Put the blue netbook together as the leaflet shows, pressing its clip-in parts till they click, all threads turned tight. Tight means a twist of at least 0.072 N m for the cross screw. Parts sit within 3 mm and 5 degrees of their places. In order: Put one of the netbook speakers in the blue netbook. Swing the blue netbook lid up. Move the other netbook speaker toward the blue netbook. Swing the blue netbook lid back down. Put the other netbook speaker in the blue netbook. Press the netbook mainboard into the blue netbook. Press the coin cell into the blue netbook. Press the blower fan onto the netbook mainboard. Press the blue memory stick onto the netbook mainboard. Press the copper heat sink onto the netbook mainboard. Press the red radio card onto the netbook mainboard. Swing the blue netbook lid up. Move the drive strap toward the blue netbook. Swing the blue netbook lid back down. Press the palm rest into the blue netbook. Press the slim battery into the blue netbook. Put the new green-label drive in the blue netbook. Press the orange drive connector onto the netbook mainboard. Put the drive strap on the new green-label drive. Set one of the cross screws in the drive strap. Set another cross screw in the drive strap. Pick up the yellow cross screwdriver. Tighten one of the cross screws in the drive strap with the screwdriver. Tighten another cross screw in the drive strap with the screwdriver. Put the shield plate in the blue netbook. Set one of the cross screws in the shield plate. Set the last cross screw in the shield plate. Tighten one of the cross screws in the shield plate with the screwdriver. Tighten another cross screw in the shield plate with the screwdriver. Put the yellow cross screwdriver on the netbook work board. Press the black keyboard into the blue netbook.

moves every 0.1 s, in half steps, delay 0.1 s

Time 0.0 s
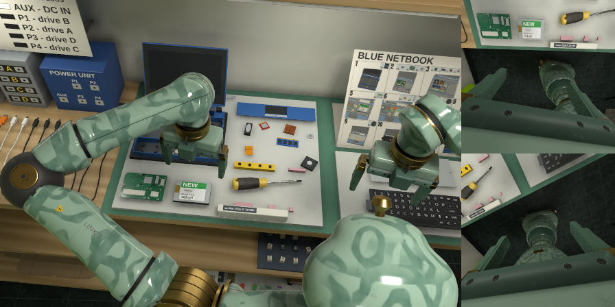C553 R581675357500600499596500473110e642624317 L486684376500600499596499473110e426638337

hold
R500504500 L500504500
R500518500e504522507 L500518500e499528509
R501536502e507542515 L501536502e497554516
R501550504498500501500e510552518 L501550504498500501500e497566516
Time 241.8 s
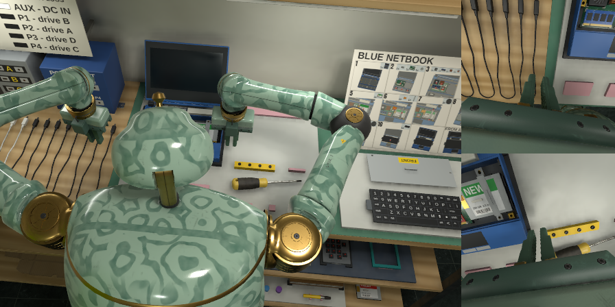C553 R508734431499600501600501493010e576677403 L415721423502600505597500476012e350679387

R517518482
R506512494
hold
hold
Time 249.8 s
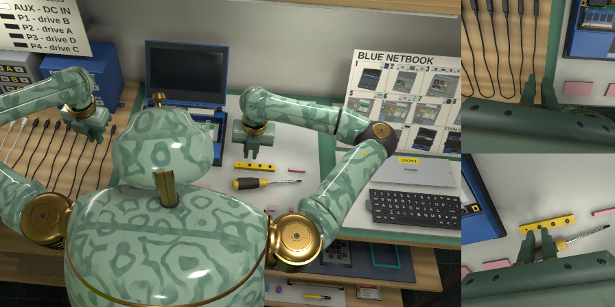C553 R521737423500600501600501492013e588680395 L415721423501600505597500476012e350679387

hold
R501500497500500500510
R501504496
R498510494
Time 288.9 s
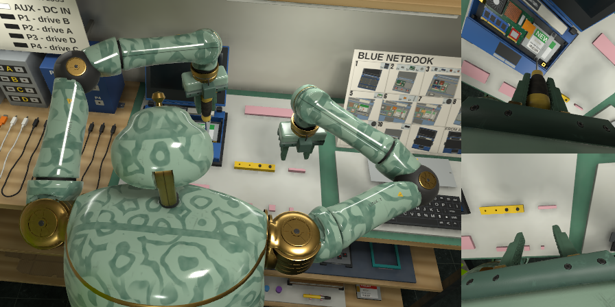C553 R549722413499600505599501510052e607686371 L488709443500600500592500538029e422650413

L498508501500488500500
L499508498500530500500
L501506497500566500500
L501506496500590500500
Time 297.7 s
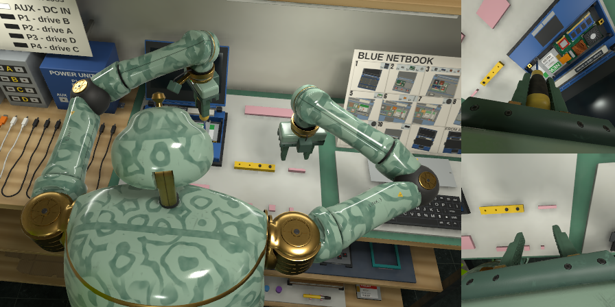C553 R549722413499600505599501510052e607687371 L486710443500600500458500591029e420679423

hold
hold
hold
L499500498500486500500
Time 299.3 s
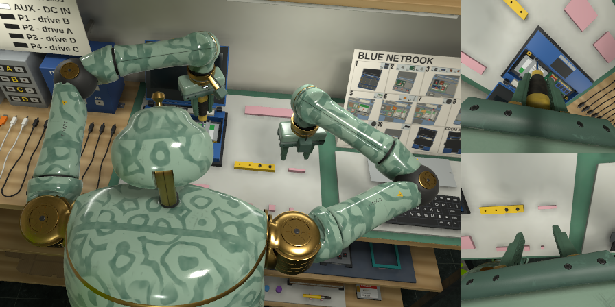C553 R549722413499600505599501510052e607686371 L486709441500600500412500452029e418660418

L503498497499396498500e511458480
L506498498500396500500
L506496498500396500500
L506496498500394500500e514476485
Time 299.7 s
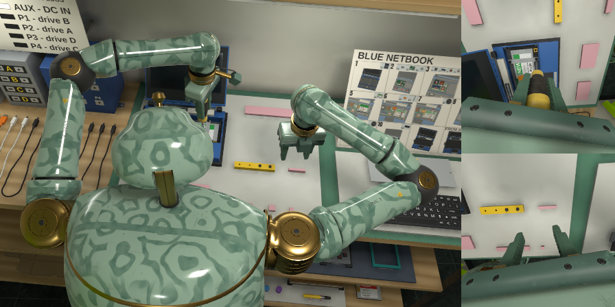C553 R549722413499600505599501510052e607687371 L488709440500600500480500402029e420650413

L504498501500394500500e510496497
L505500503500396500500e504510505
L501500504499396498500e503504503
L501498502499396498500e500500500
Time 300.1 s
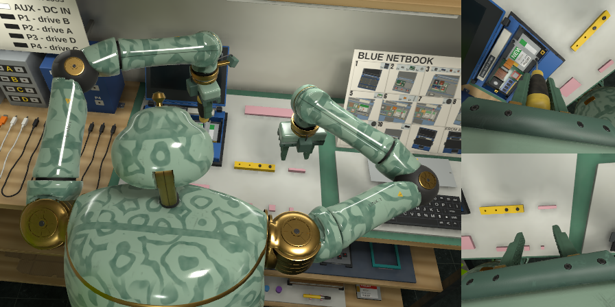C553 R549722413499600505599501510052e607687371 L488709441500600500546500411029e422649412

L503498501500394500500e503504501
L501498504500394500500e503506503
L499498504499396498500e501502502
L497498503499396498500e498500501
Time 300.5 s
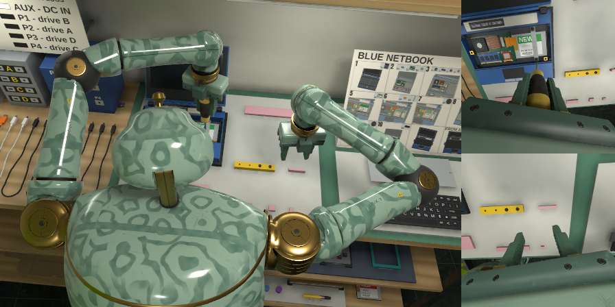C553 R549722413499600505599501510052e607687371 L489709442500600500595500469029e422650413

L499500503500396500500e499506503
L499500503500404500500e501504502
L499500503500420500500e497506503
L498504501500452500500
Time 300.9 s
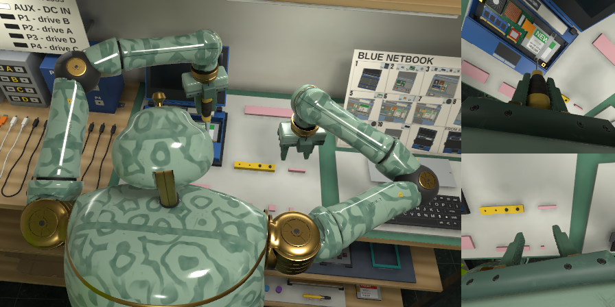C553 R549722413499600505599501510052e607687371 L488710443500600500589500545029e422651413

L497508499
hold
L500506500
L500506500
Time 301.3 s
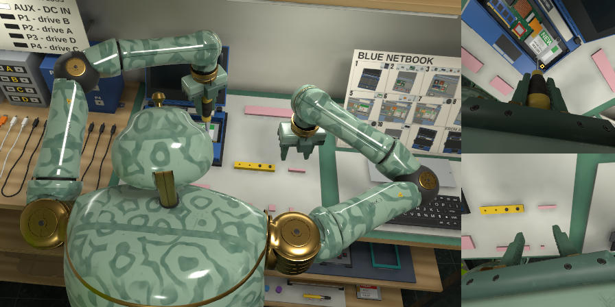C553 R549722413499600505599501510052e607687371 L488710443500600500586500552029e422651413

hold
L499506498500504500500
L499506498500524500500
L501506497500548500500
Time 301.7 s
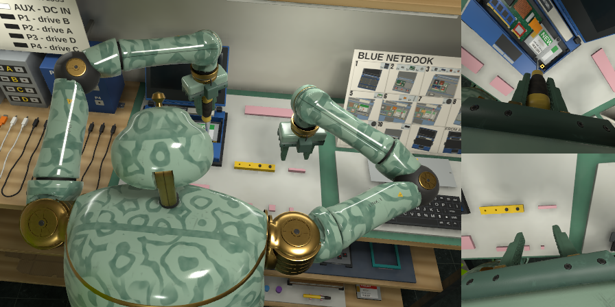C553 R549722413499600505599501510052e607687371 L488710443500600500589500546029e422652414

L501506497500564500500
L501506496500574500500
L501506496500578500500
L501506496500578500500
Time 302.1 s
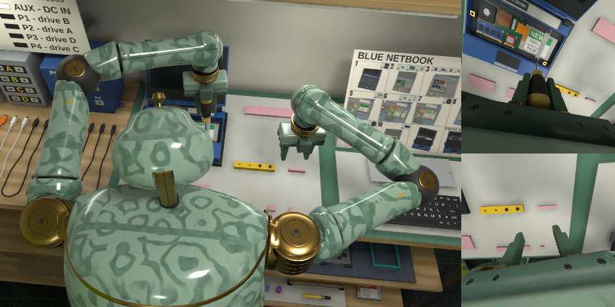C553 R549722413499600505599501510052e607687371 L489710442500600500600500505029e421655416

L499506496500578500500
L499506496500578500500
L499506496500578500500
L499506496500578500500
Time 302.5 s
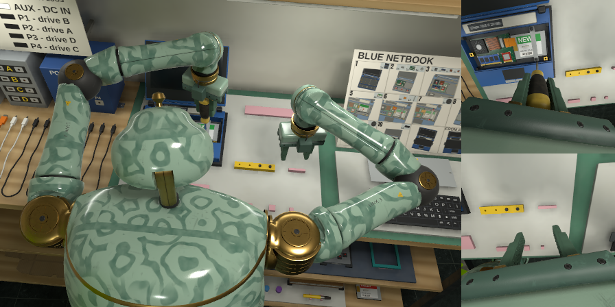C553 R549722413499600505599501510052e607687371 L489710441500600500587500451029e420661418

L499506498498578501500
L497506499498578501500
L497506497500572500500e502538512
L497506497500564500500
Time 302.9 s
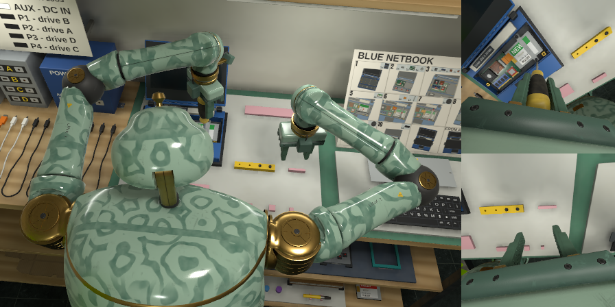C553 R549722413499600505599501510052e607687371 L488710441500600500543500410029e420669421

L499506496500554500500
L499506496500550500500
L497506499500548500500
L497506497500546500500
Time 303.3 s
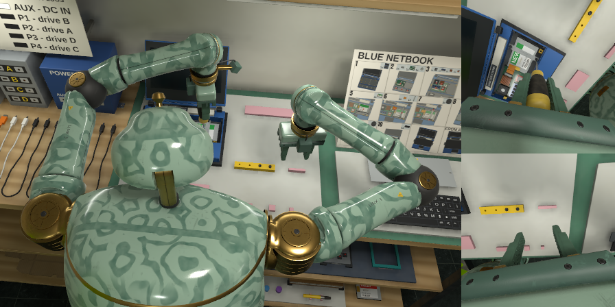C553 R549722413499600505599501510052e607687371 L488710440500600500511500401029e420672421

L497506499500546500500
L497506499500546500500
L498506501498546501500
L497506499500548500500
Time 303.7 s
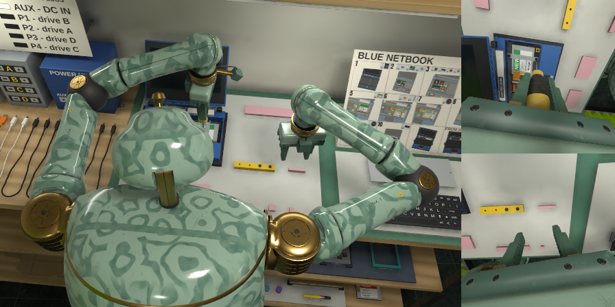C553 R549722413499600505599501510052e607687371 L487710440500600500479500402029e420675422

L497506499500548500500
L497506499500546500500
L497506499500546500500
L497506499500548500500
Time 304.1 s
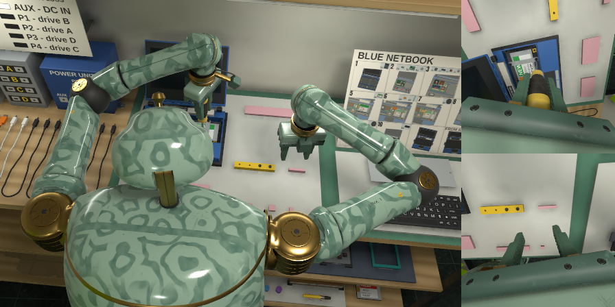C553 R549722413499600505599501510052e607687371 L487710440500600500445500416029e420679423

L497506499500548500500e496506501
L498506501500548500500
L496506501500546500500e494498500
L496506501500546500500
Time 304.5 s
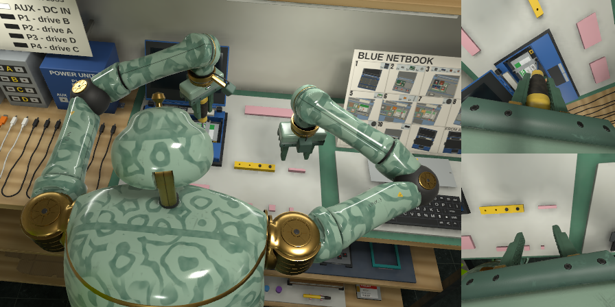C553 R549722413499600505599501510052e607687371 L487710440500600500423500436029e420679423

L497506503500546500500e498506501
L499506503501548502500e500502500
L499506503501548502500
L497506503500546500500e496500501
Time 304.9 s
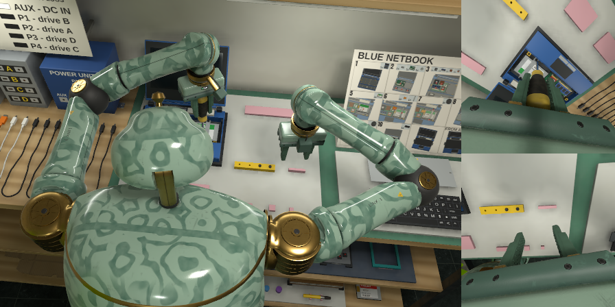C553 R549722413499600505599501510052e607686371 L486710440500600500407500464029e420679423

L497506503500546500500
L496506501502548499500e496506501
L500506500503548501500
L501506504501546502500e502508499
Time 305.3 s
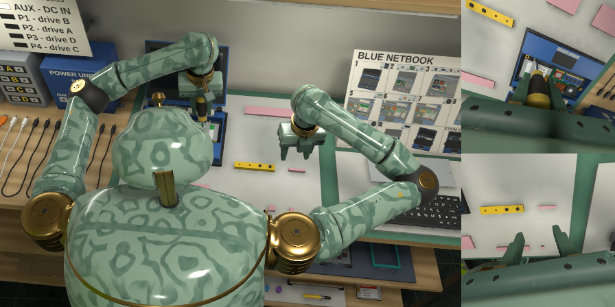C553 R549722413499600505599501510052e607687371 L486710441501600500400501497029e419679423

L499506504500546500500e498502501
L501506502502546499500
L501506502502548499500e498504501
L501506504502548499500
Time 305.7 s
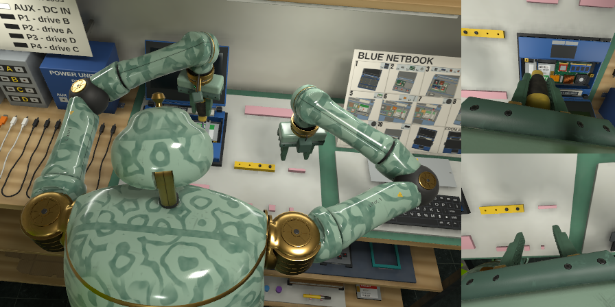C553 R549722413499600505599500510052e607687371 L486710441499600500406500534029e420678423

L499506504501546497500e496510501
L499506504501546497500e496506501
L501506504501546497500
L504506505502546499500e503510501
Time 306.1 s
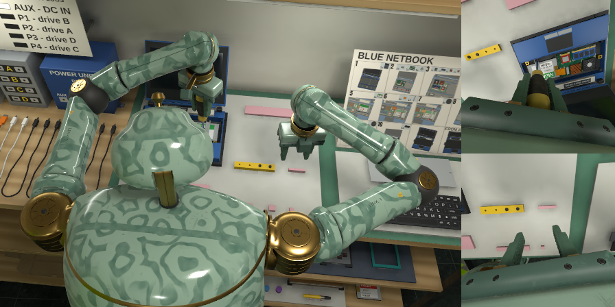C553 R549722413499600505599501510052e607686371 L485710442500600499422500562029e420679423

L506506505502548499500
L503506503503546497500e496506501
L503506501503546497500
L503506503501546497500e496512501
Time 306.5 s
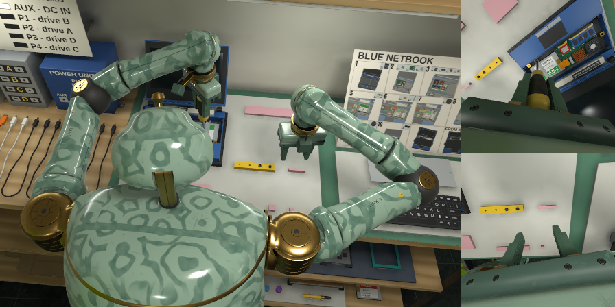C553 R549721413499600505599501510052e607686371 L486710442499600499442500582029e420679423

L504506505501548497500e498508501
L504506505501544497500
L503506501503528497500
hold
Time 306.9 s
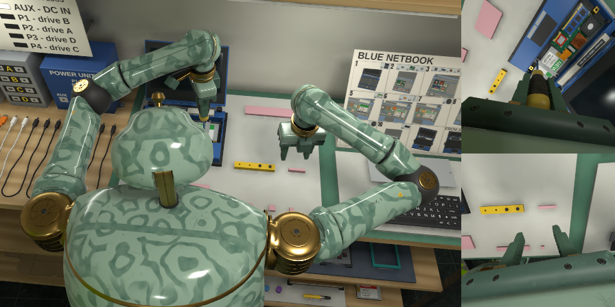C553 R549721413499600505599500510052e607686371 L486710442499600499470501595029e421679423

hold
hold
L503500503501486497500
L503494503501468497500
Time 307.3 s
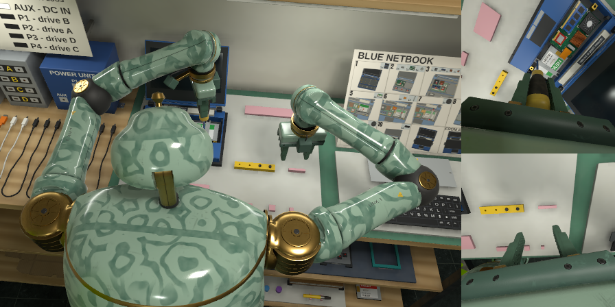C553 R549722413499600505599501510052e607686371 L486710442499600499471501596029e421679423

L500494500503446497500
L496494495503430497500
L495496491501414497500
L498498494500402500500
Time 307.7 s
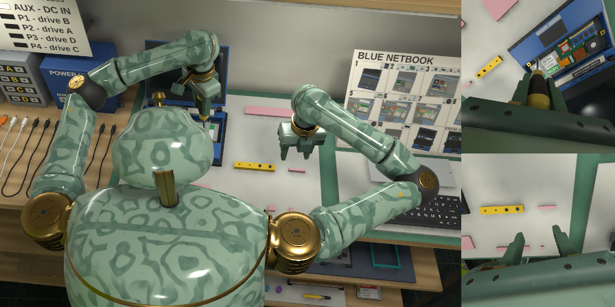C553 R549722413499600505599501510052e607686371 L486709442501600500433501574029e419675422

L500498494500396500500
L502496493500396500500
L500496494499396498500
L501498496499396498500
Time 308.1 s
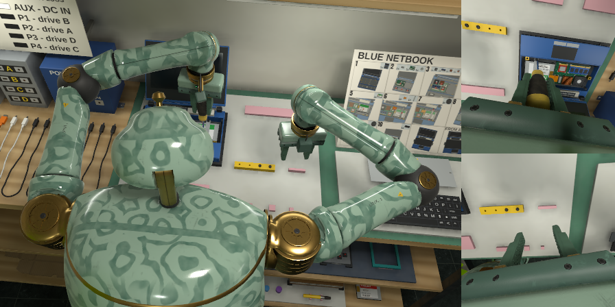C553 R549722413499600505599501510052e607686371 L486709441500600500400500498029e417664419

L503498495500396500500
L505498494500396500500e511452480
L503498495499396498500
L503498497499396498500
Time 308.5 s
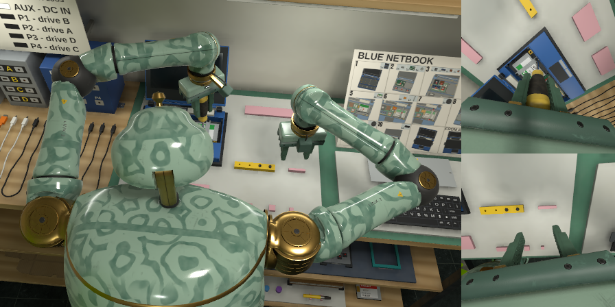C553 R549722413499600505599501510052e607687371 L487710440500600500430500429029e418655416

L506496498500394500500
L506496498500394500500
L504498499499396498500e510486493
L503498501499396498500e503502501
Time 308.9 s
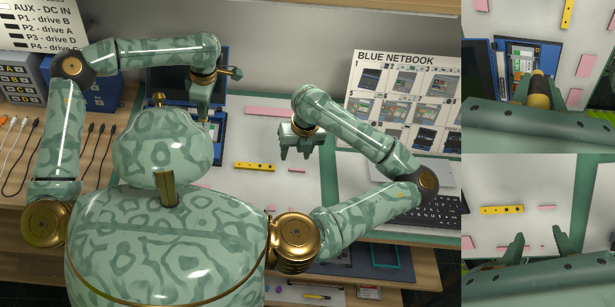C553 R549722413499600505599501510052e607687371 L488709440500600500491500400029e421649412

L503500501499396498500e506508506
L506500505498396501500e508502500
L505498503500394500500e506502500
L503498503500396500500e503504501
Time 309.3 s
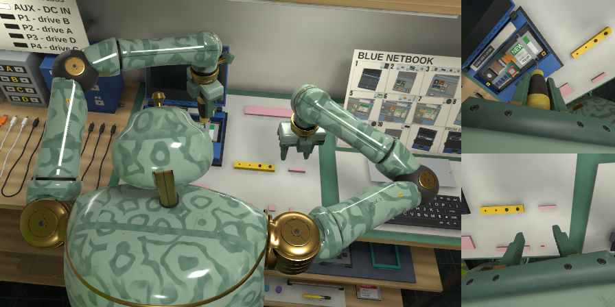C553 R549722413499600505599501510052e607686371 L489709441500600500562500422029e422649412

L497498505499394498500e499504503
L497498505499394498500e501502502
L499498504500394500500e501504502
L499498503500396500500e500500500
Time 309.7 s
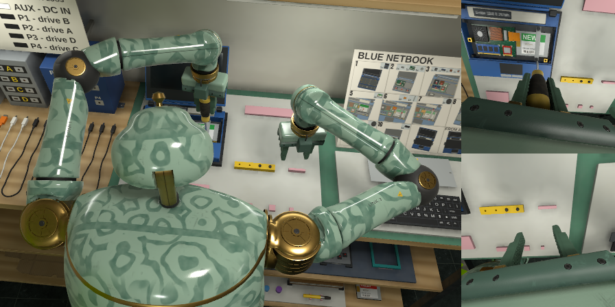C553 R549722413499600505599501510052e607686371 L489709442500600500600500497029e422650413

L499500503500406500500e496504501
L496500501500420500500e494502500
L498506501500454500500
L500508500500484500500
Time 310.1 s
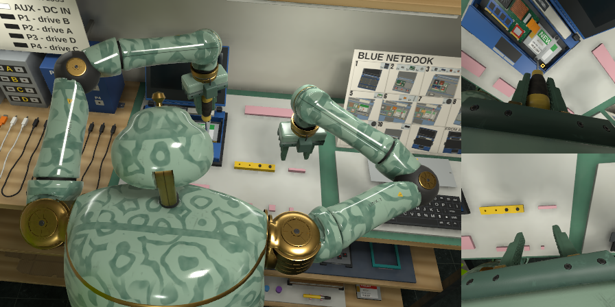C553 R549722413499600505599501510052e607687371 L488710443500600500586500550029e422651413

L499506498
hold
hold
L499504498500500500500
hold
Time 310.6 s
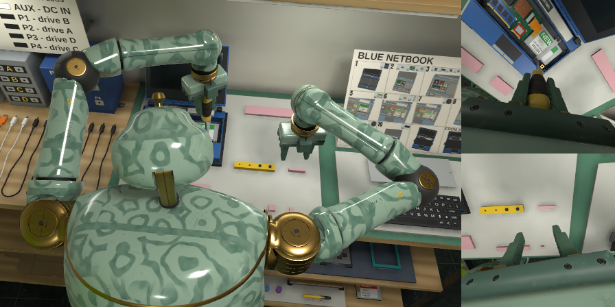C553 R549722413499600505599501510052e607687371 L488710443500600500586500551029e422651413

hold
L499504498500520500500
L501504497500540500500
L501504496500548500500
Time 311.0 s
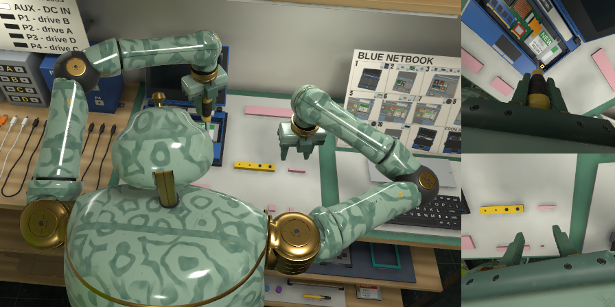C553 R549722413499600505599501510052e607687371 L488710443500600500588500547029e422651413

L501506497498548501500
L501506497498548501500
L501506497498548501500
L501506496500548500500
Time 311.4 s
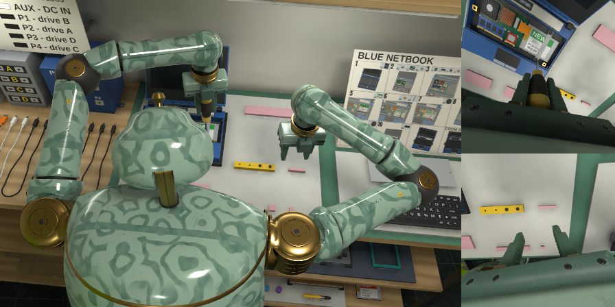C553 R549722413499600505599501510052e607687371 L489710442500600500599500515029e421654415

L501506496500548500500
L499506498498548501500
L499506496498550501500
L499506498498550501500
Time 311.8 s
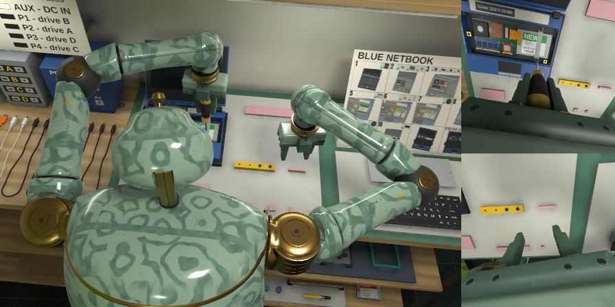C553 R549722413499600505599501510052e607687371 L489710442500600500597500477029e420659417

L498506494500548500500
L498504494500548500500
L499504496498548501500
L497504497498548501500
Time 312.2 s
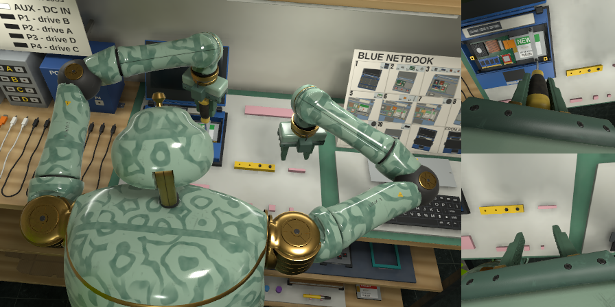C553 R549722413499600505599501510052e607687371 L489710441501600501586500449029e419661418

L497504497498548501500
L499504496499548503500
L498504494499548503500
L496504495499548503500
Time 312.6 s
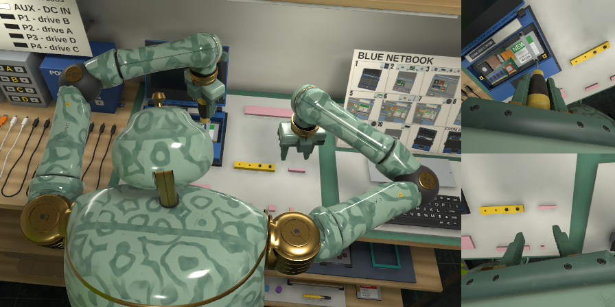C553 R549722413499600505599501510052e607687371 L489710441501600501564500423029e419665420

L496504495499548503500e502528508
L497504497497548503500
L495504497497548503500
L494504495499548503500
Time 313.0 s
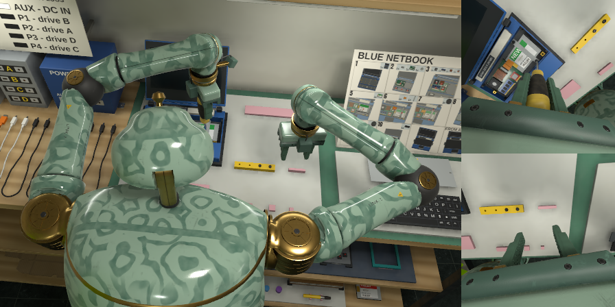C553 R549722413499600505599501510052e607686371 L489710441502600501535500406029e419670421

L496504495499548504500
L494504495499550504500
L495504497497550505500
L493504498497548505500
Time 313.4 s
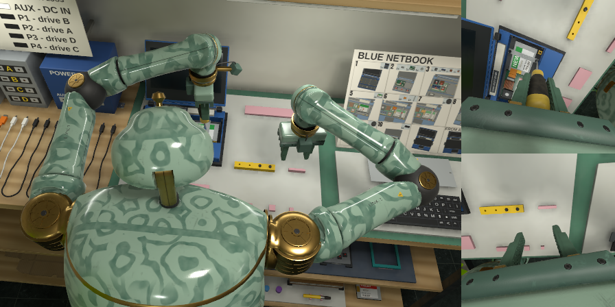C553 R549722413499600505599501510052e607686371 L488710440502600501496501400029e419675422

L492504496499548504500
L492504496499548504500
L494504495500548506500
L493504498500548506500
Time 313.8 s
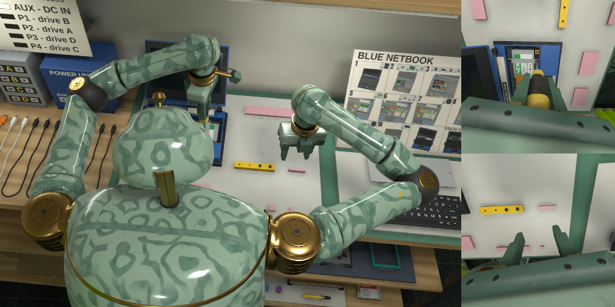C553 R549722413499600505599501510052e607686371 L488710440503600501467502406029e419677423

L494504502500548506500
L492504502499548504500
L492504500501548504500e500498500
L492504500501548504500e496492499
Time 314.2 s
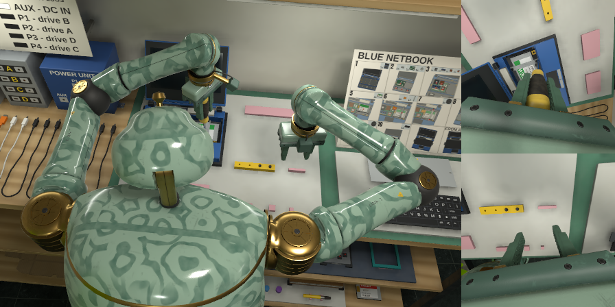C553 R549722413499600505599501510052e607686371 L487710440502600499437501422029e420680423

L492502500502548506500e502490499
L494502502502548508500e504492499
L492502502502548506500
L492504502502548506500e502494499
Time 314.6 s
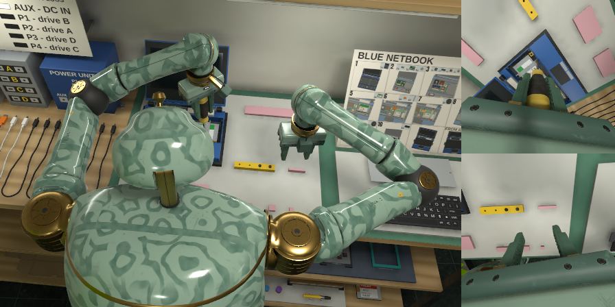C553 R549722413499600505599501510052e607687371 L487710440503600500415502448029e419680423

L491504505502548506500e502492499
L495504504502548508500e506488498
L493504504502548508500
L492504502504548507500e506498500
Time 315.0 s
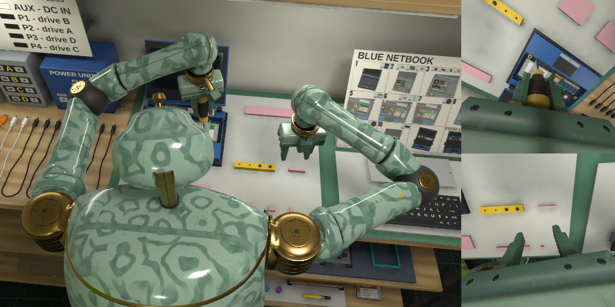C553 R549722413499600505599501510052e607687371 L487710440503600499402503480029e419680423

L491504505504548505500e502494499
L491504505504546505500e502490499
L493504504504548507500e504490499
L494504506504548507500e511496501
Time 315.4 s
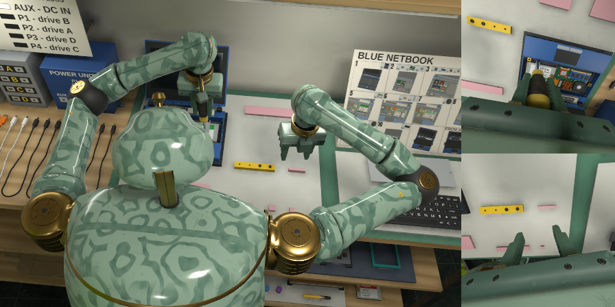C553 R549722413499600505599501510052e607686371 L486710441504600498401504514029e418680423

L494504506504548507500e506496500
L494504508504548507500e504494499
L494504506506548506500e504492499
L494504506506548506500e504494499
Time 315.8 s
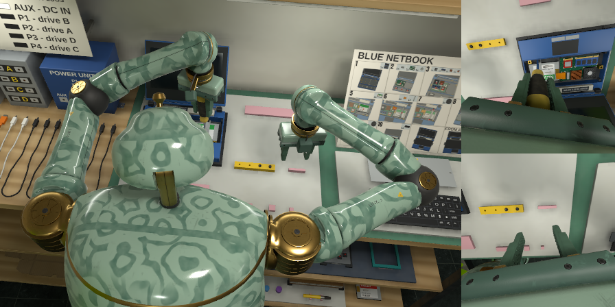C553 R549722413499600505599501510052e607687371 L487710441503600498411504546029e419680423

L494504506506548506500e504498499
L494504508506548506500e504496499
L496504508506548506500e504496499
L497504509506548506500e501492497
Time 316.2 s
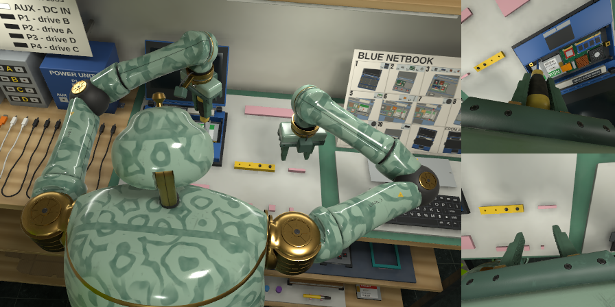C553 R549722413499600505599501510052e607686371 L487710441503600497432504573029e419680423

L495504510506546505500e502496499
L494504508508546504500e500502500
L494504508508544504500e504500501
L494504508508530504500e502496499
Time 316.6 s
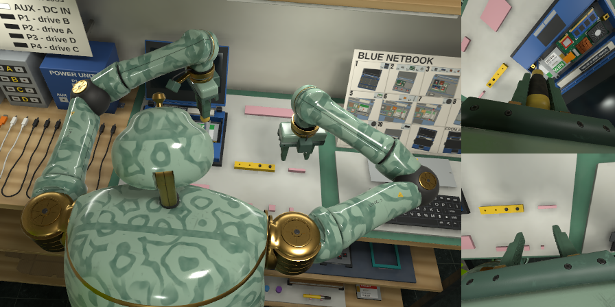C553 R549722413499600505599501510052e607687371 L487710442503600497461504592029e420680423

hold
hold
hold
L495498506508484506500
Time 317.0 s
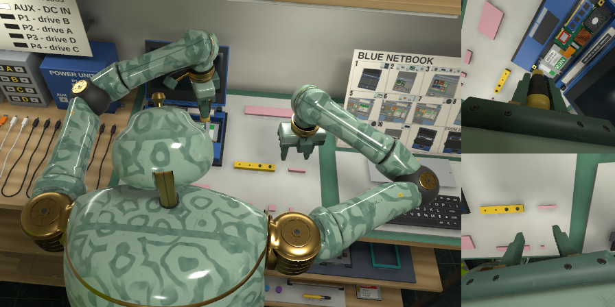C553 R549722413499600505599501510052e607686371 L487710442503600497473504596029e420680423

L495492504508466506500
L492492507506446505500
L497494497503430501500
L498498494500412500500
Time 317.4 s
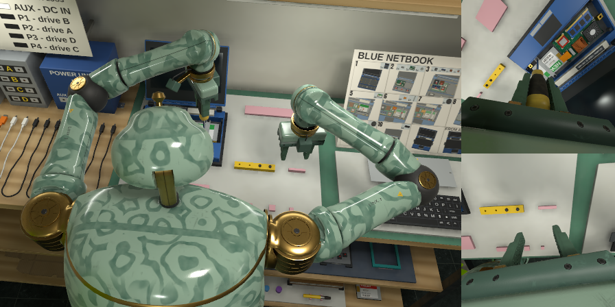C553 R549722413499600505599501510052e607686371 L486709443500600500446500584029e419674422

L500498494500402500500
L498498494499396498500
L498498494499396498500
L500498494499396498500
